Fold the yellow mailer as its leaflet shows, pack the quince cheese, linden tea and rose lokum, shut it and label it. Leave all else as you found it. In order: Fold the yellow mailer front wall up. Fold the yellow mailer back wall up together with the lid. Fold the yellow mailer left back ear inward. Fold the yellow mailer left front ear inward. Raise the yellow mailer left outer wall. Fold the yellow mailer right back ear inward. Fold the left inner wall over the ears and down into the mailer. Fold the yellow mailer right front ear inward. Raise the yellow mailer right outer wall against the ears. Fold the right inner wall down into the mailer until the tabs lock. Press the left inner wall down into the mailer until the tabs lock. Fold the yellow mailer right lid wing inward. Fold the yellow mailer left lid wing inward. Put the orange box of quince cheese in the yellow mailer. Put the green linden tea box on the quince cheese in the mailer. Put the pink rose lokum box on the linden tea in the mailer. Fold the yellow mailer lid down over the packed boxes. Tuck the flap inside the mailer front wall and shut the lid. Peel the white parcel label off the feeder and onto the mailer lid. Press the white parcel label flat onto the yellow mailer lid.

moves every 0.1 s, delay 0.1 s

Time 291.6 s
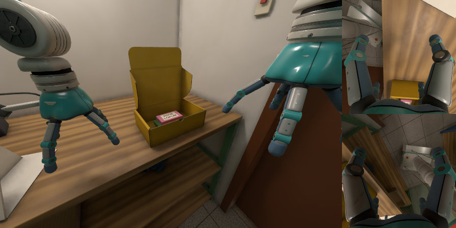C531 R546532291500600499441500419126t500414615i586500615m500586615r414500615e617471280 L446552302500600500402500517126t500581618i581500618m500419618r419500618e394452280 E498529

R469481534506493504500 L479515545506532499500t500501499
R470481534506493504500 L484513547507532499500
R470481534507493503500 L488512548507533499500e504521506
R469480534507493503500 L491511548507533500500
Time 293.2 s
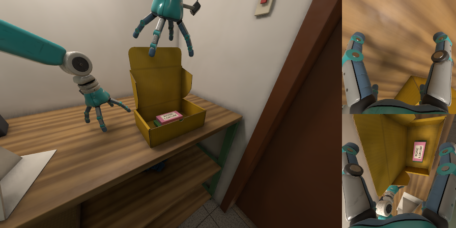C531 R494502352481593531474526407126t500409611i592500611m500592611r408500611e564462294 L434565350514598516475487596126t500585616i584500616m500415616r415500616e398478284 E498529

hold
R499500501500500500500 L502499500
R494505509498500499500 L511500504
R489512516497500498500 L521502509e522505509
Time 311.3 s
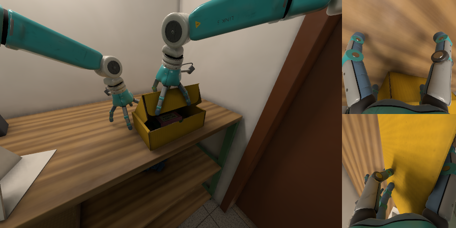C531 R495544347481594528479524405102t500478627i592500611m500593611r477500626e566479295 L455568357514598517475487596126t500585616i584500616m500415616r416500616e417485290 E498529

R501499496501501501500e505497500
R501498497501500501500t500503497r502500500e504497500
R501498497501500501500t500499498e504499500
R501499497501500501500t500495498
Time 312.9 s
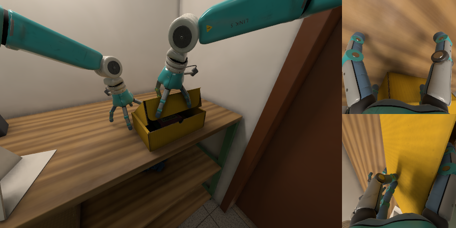C531 R495544346476590535477530407089t500490622i592500611m500593611r487500625e572478295 L455568357514598517475487596126t500585616i584500616m500415616r416500616e417485290 E498529

R501504491t500488503r503500499
R502507492502500501500t500485503r504500498
R501509495502500502500t500494501r507500498
R501510496t500502499
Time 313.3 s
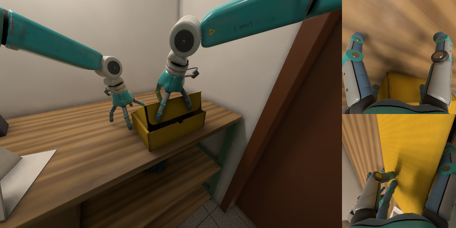C531 R496546344475589538476532408099t500481624i592500611m500593611r487500625e573478295 L455568357514598517475487596126t500585616i584500616m500415616r416500616e417485290 E498529

R501511497499500499500t500506499
R500509498
hold
Rt500502500
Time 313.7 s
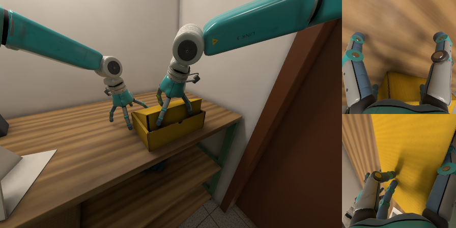C531 R496548343474588539476533409098t500483623i592500611m500595609r487500625e574480295 L455568357514598517475487596126t500585616i584500616m500415616r416500616e417485290 E498529

hold
R500503498497500498500
R501500494493500495500
R503496490489500493500r509500497
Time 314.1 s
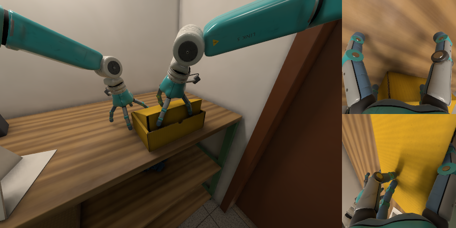C531 R497549342475589537476532408096t500485623i592500611m500595609r486500626e574480295 L455568357514598517475487596126t500585616i584500616m500415616r416500616e417485290 E498529

R505493488487500491500
R507493486486500490500
R507496486484500490500
R506499489487500492500
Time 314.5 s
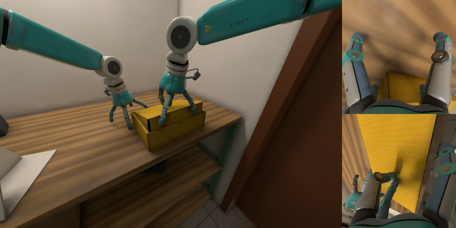C531 R500547337488597519478516404094t500485623i591500611m500592612r493500624e569477295 L455568357514598517475487596126t500585616i584500616m500415616r416500616e417485290 E498529

R503499494494500496500
hold
hold
R501499498499500499500
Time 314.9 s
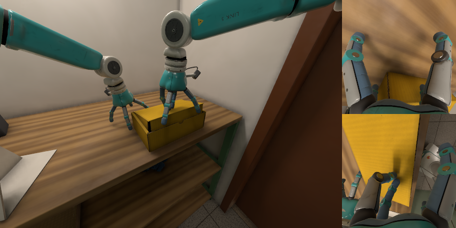C531 R501547334493599510479509403094t500485623i591500611m500592612r494500623e567477295 L455568357514598517475487596126t500585616i584500616m500415616r416500616e417485290 E498529

R501500497497500498500
R502506496496500497500 L500498499
R502513495495500497500
R503516495495499497500
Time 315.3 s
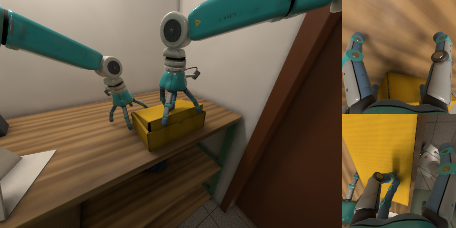C531 R501548333496600507479506402094t500485623i591500611m500592612r494500623e566478295 L455568357514598517475487596126t500585616i584500616m500415616r416500616e417485290 E498529

R502515496495500497500
R501511497497500498500
R500507498 L498497498
R501503499 L490492494
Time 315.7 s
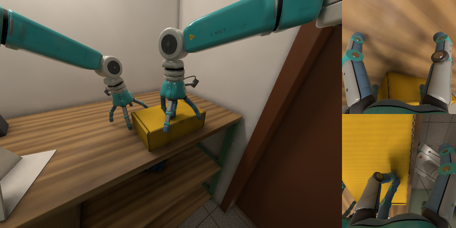C531 R502555332500600500480500402094t500485623i591500611m500592612r495500623e562482295 L455568357514598517475487596126t500585616i584500616m500415616r416500616e417485290 E498529

R501499499 L482487490
R500487499 L478484488500499500500
R500473499t500499500 L478483488
R500465499 L478483488500499500500
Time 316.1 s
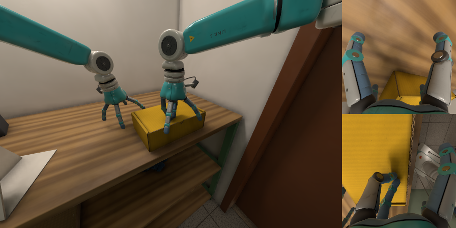C531 R502552332500600500480500402094t500485623i591500611m500592612r495500623e563480295 L447562353514598517474487596126t500585616i584500616m500415616r416500616e405478287 E498529

R500467499 L479485488
R500479499 L487490493500499500500
hold
hold
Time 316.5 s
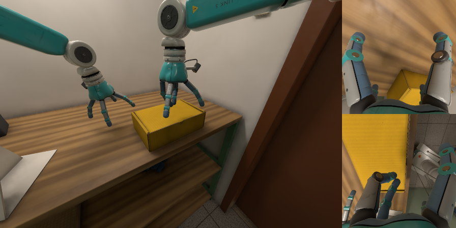C531 R502542332500600500480500402094t500485623i591500611m500592612r495500623e564475295 L440558350513598517473487595126t500585616i584500616m500415616r416500616e399474285 E498529

hold
R514498482499500499500t500489501i471500512m500477511r487500502 L503491481498503496500t500496503i497500503m500504503r503500503e487490495
R528499466498500498500t500481501i452500512m500448512r467500501 L507484463497507494500t500488507i489500507m500512507r511500507e477482487
R535499460497501498500t500482500i453500509r469500500 L511484456497507498500t500488507i488500507m500512507r512500507e481481489
